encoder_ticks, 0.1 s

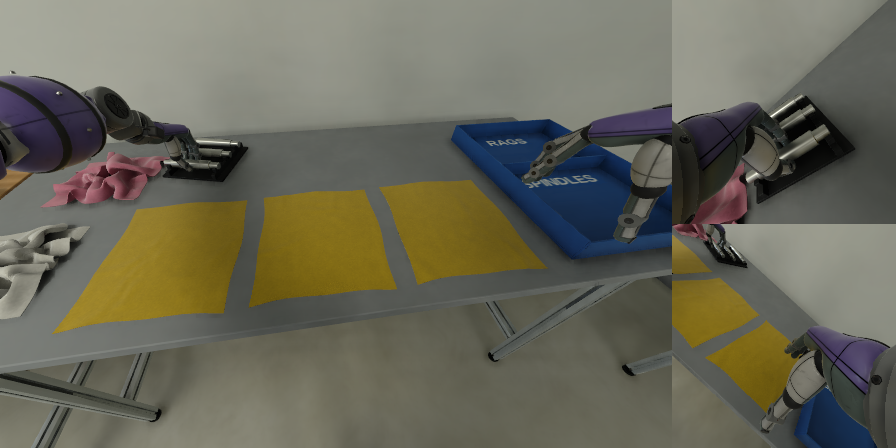R joints 132 90 -75 128 -87 75 -160, 420 -300 1042, 0 0 -100, 94 34 0, 96, tips 15 -12 123, 21 106 124, 4 106 125, -13 107 122. L joints -55 142 62 37 128 -34 -21, 749 382 894, 14 -2 -99, -98 12 -14, 19, tips 15 -29 124, 21 -63 126, 4 -64 125, -12 -64 122. Torso joints 358. Base. Head 0 46. Camera 188 0 1238, 70 0 -72, 0 -100 0
3546,3072,1194,3505,1060,2898,230,96,15,-12,123,21,106,124,4,106,125,-13,107,122,1427,3662,2750,2470,3503,1663,1814,19,15,-29,124,21,-63,126,4,-64,125,-12,-64,122,358,0,0,2048,2048,2570

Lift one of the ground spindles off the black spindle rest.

3546,3073,1195,3506,1061,2898,230,96,15,-12,123,21,106,124,4,106,125,-13,107,122,1441,3657,2743,2483,3496,1662,1827,5,18,-56,114,20,-45,120,4,-56,122,-13,-61,121,358,0,0,2048,2048,2568
